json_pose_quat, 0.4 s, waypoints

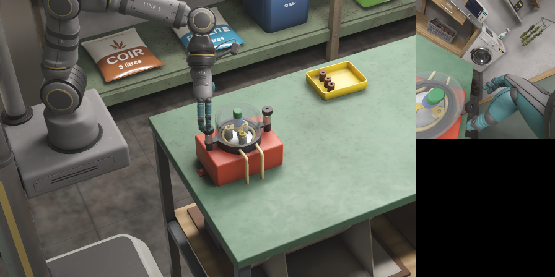R 324 -288 171, 0 0 -100, -50 -87 0, 68, tips 12 -1 105, 20 80 106, 6 80 106. Base. Camera -146 -1448 1173, 28 70 -65, 91 -41 -5
{"arm": {"position": [0.324, -0.288, 0.171], "rotation": [0.000, 0.966, -0.257, 0.001], "gripper": 0.068, "thumb": [0.012, -0.001, 0.105], "index": [0.020, 0.080, 0.106], "middle": [0.006, 0.080, 0.106]}, "base": [0.000, 0.000, 0.000]}

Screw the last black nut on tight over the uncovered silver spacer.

{"arm": {"position": [0.311, -0.288, 0.190], "rotation": [0.000, 0.997, -0.080, 0.001], "gripper": 0.081, "thumb": [0.013, -0.010, 0.103], "index": [0.020, 0.090, 0.105], "middle": [0.006, 0.089, 0.105]}}
